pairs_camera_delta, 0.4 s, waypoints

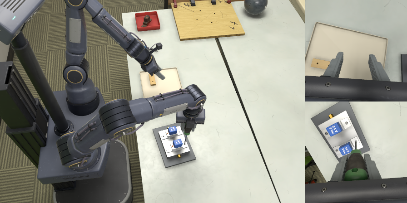R 149 112 1179, 1 58 81, 100 5 -5, 32. L 40 -141 1393, 54 42 73, 26 74 -62, 51. Base. Camera 1220, 0 -58 -82

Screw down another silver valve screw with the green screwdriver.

R: position x=+0 y=-2 z=-4 rotation rx=-0.1 ry=-1.1 rz=-1.4 grip=-31 | L: position x=+0 y=+0 z=+0 | base forward=+0 left=+0 turn_left=+0.0
